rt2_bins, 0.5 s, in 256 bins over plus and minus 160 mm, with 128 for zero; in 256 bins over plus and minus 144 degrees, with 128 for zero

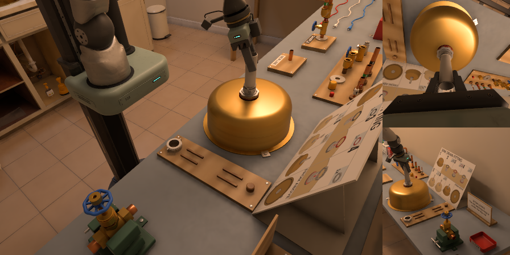R 479 194 220, 30 13 -94, -37 93 1, 31. Camera 790 -402 584, -52 53 -67, 77 63 -10

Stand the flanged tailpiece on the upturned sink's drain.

0 128 128 125 128 128 128 139
